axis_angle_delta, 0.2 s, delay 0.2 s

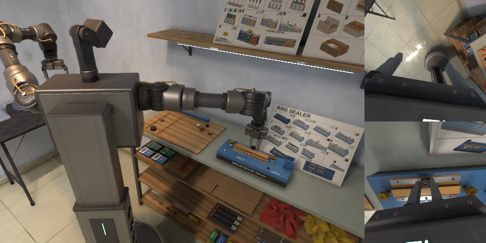R 195 -755 85, 0 -1 -100, -49 -87 0, 23. L 534 380 358, 0 0 -100, 0 -100 0, 110. Base. Camera -819 -331 864, 86 -2 -52, -3 -100 -1

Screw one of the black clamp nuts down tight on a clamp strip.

right position: -0.1 0.2 0.0; rotation: 0.01 0.00 -1.00 51.0; gripper: 1.8
left position: 0.0 0.1 0.0
